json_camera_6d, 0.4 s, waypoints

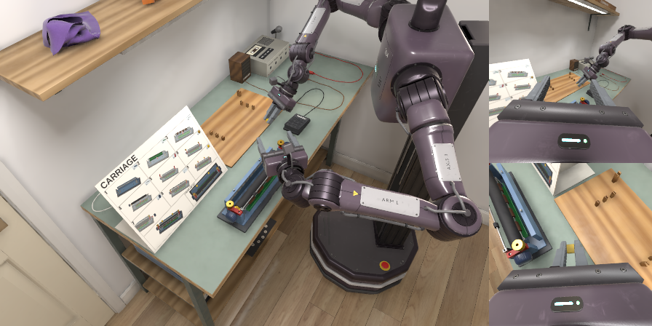R 95 -174 1378, -51 77 38, -50 -63 60, 14. L 86 -68 988, -22 -66 72, 97 -21 11, 80. Base. Camera 1032, -5 -66 -75
{"right": {"position": [0.095, -0.174, 1.378], "rotation": [-0.700, -0.117, -0.705, -0.497, -0.629, 0.598], "gripper": 0.014}, "left": {"position": [0.086, -0.068, 0.988], "rotation": [-0.077, -0.726, -0.683, 0.972, -0.206, 0.109], "gripper": 0.080}, "base": [0.000, 0.000, 0.000]}

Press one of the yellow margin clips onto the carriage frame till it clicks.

{"right": {"position": [0.061, -0.077, 1.282], "rotation": [-0.528, 0.025, -0.849, -0.763, -0.453, 0.461], "gripper": 0.000}, "left": {"position": [0.086, -0.067, 0.987], "rotation": [-0.077, -0.726, -0.683, 0.972, -0.206, 0.109], "gripper": 0.080}, "base": [0.000, 0.000, 0.000]}
